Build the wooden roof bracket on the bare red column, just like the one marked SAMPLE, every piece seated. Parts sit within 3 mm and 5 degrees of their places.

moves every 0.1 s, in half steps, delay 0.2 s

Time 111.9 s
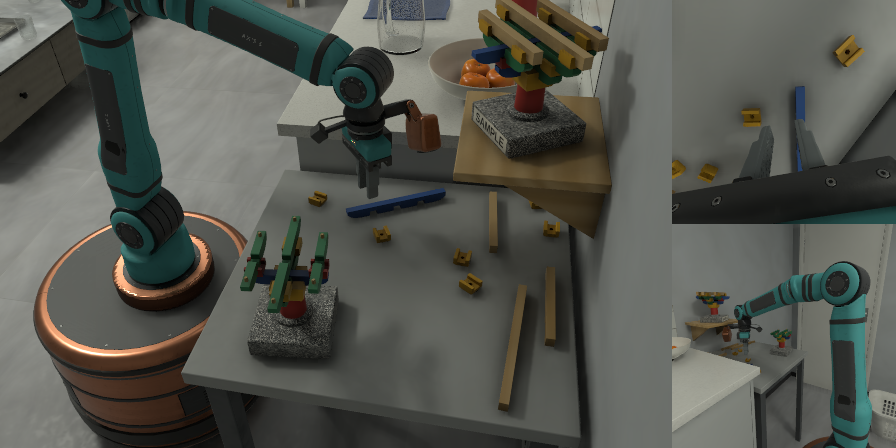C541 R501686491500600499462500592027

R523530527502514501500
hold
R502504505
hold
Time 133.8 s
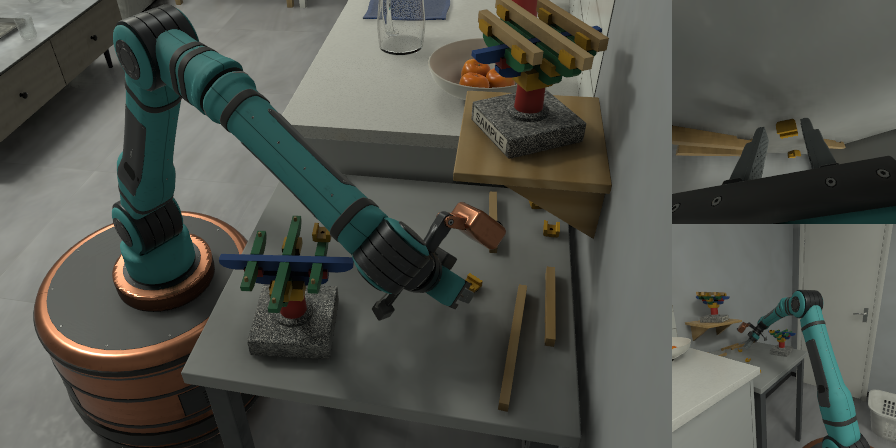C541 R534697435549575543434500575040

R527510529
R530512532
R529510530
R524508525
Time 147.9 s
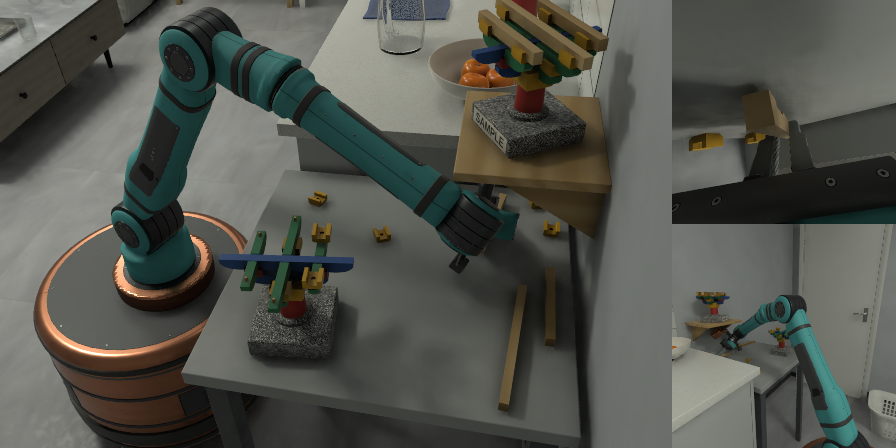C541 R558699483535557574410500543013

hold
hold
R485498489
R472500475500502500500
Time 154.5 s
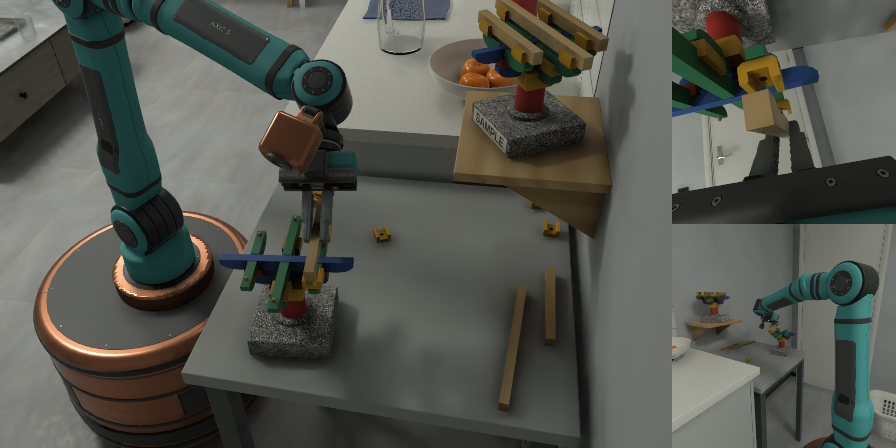C541 R479653419493556417600499490013

R497526501
R497524501
R497522503
R498518504
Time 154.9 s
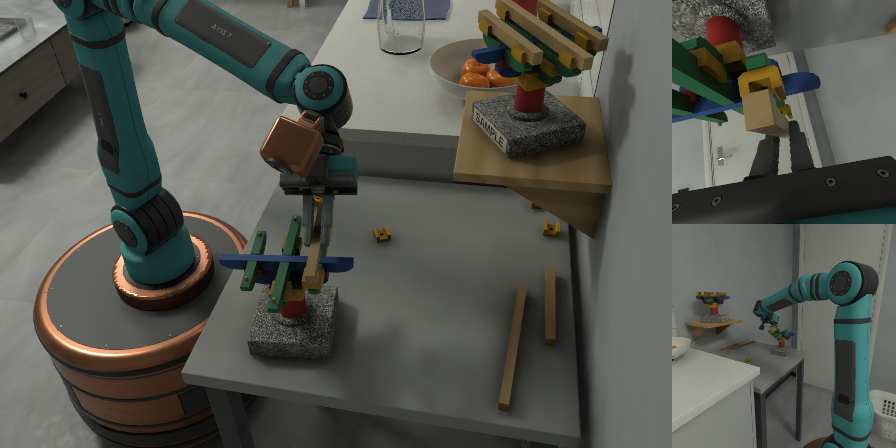C541 R479655419493556417600499490013

R498512504
R499506502
hold
hold
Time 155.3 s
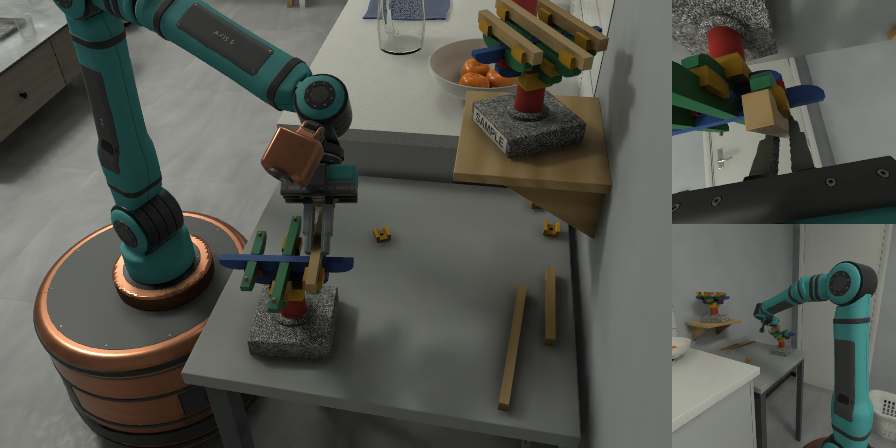C541 R479659419493556417600499490013

hold
hold
R497498503500500500510
hold
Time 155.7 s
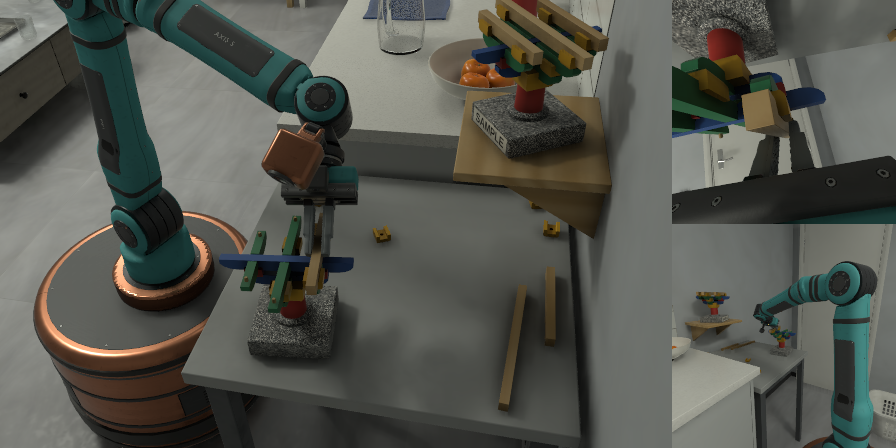C541 R479660419493556417600499490013

hold
R499496502
R499492502
R500480500
R501466503
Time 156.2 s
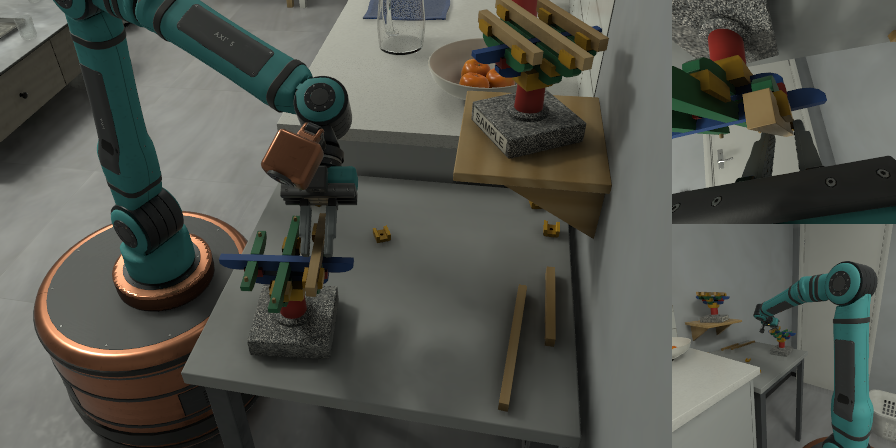C541 R479660419493556418600499490023

R508458506501496498500
R518460514501490498500
R537470526502478496500
R553482540503468497505
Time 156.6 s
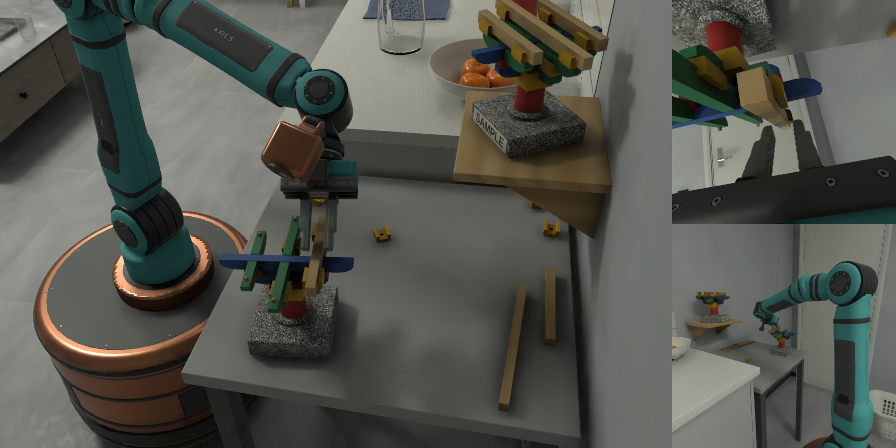C541 R479656419493556418600499491023

R561500550504460495500
R565518556506456496500
R566534560507454494500
R564546564507452494508
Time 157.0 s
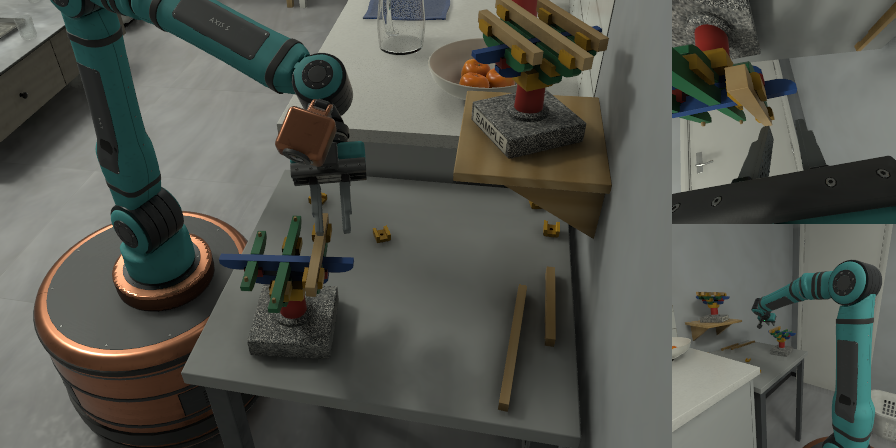C541 R487653424506558418600497505028

R563554568507450494500
R563560568508448497504
R564564570508448497500
R565568571508448497500
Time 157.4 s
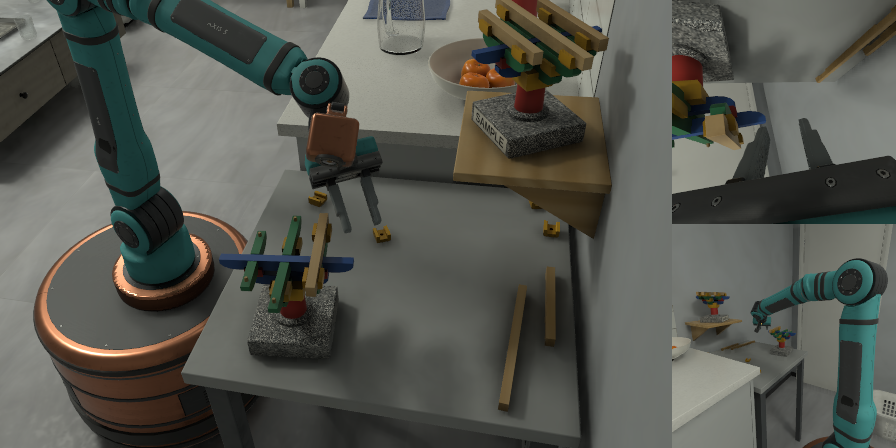C541 R497660434528560425595494530036

R567570572508448497500
R567570572506450496500
R565568571505452498500
R563564568503456497500
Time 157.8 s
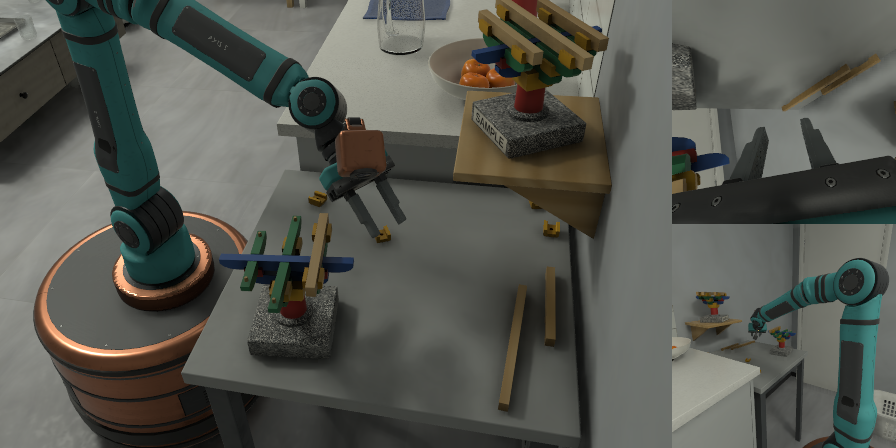C541 R510672446550563440581491559040

R560558564501460498500
R556556558501464498500
R555550556501468498500
R552546552498472499500
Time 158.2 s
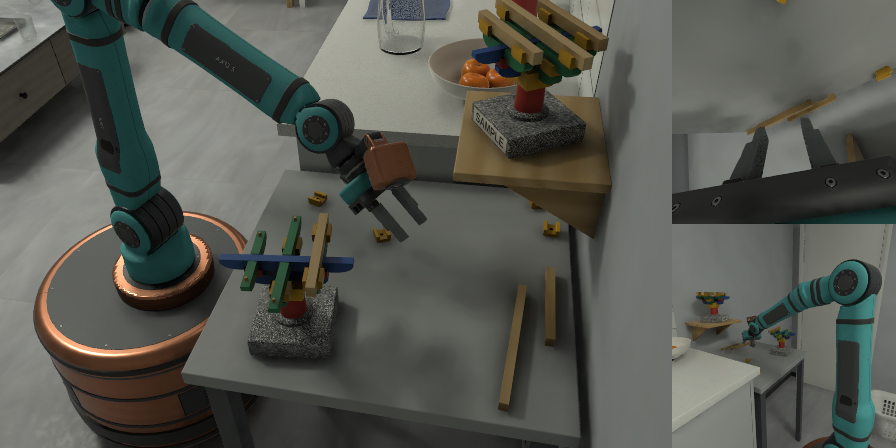C541 R520682456563563455564490576040

R551542550498476499500
R550538545498478499500
R553534544498478499500
R556530543496478498500
